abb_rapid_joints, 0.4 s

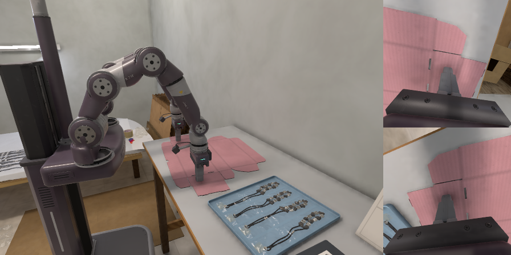R joints 4 27 27 100 -1 26 -4, 438 -220 17, 0 0 -100, 0 100 0, 0. L joints 1 24 31 98 0 27 -1, 437 192 22, -1 0 -100, -1 100 0, 0. Torso joints 604. Base. Camera 230 -939 503, 23 91 -34, 97 -26 -3
T_ROB_R: MoveAbsJ [3.8,27.0,26.9,100.1,-0.5,25.7,-3.6], vmax, fine, tool0;
T_ROB_R: g_MoveTo 0.0;
T_ROB_L: MoveAbsJ [1.4,24.4,31.0,97.8,0.3,26.7,-1.0], vmax, fine, tool0;
T_ROB_L: g_MoveTo 0.0;
Set_torso [603.6];
Set_base [0.0,0.0,0.0];

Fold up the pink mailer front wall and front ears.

T_ROB_R: MoveAbsJ [3.8,27.0,27.0,100.1,-0.5,25.5,-3.6], vmax, fine, tool0;
T_ROB_L: MoveAbsJ [1.7,25.0,31.3,97.4,1.3,26.1,-2.7], vmax, fine, tool0;
T_ROB_L: g_MoveTo 0.2;
Set_base [0.0,0.1,0.0];
